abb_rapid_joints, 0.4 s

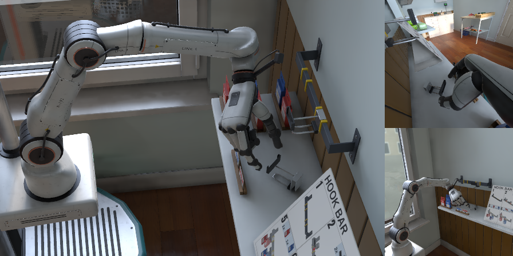R joints 0 22 83 -85 106 128, 651 -227 891, 42 -49 -76, -76 -65 0, 47, tips 22 19 176, 21 113 178, 9 62 105, -14 58 93, -30 55 84. Torso joints 240. Base. Camera 275 -1226 2085, 12 68 -72, 98 -19 -1
MoveAbsJ [0.2,21.6,83.1,-85.3,106.3,127.7], vmax, fine, tool0;
g_MoveTo 46.7;
Set_thumb [21.6,19.4,176.3];
Set_index [21.5,113.0,178.1];
Set_middle [8.6,61.9,105.1];
Set_ring [-13.9,57.6,93.4];
Set_little [-30.4,55.1,84.1];
Set_torso [240.3];
Set_base [0.0,0.0,0.0];

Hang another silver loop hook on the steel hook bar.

MoveAbsJ [1.7,23.6,82.9,-84.1,102.8,129.3], vmax, fine, tool0;
g_MoveTo 46.5;
Set_thumb [21.6,20.3,176.3];
Set_index [21.5,113.1,178.1];
Set_middle [8.9,61.7,105.2];
Set_ring [-13.9,57.9,93.0];
Set_little [-30.1,55.1,84.3];
Set_base [0.2,0.1,0.0];
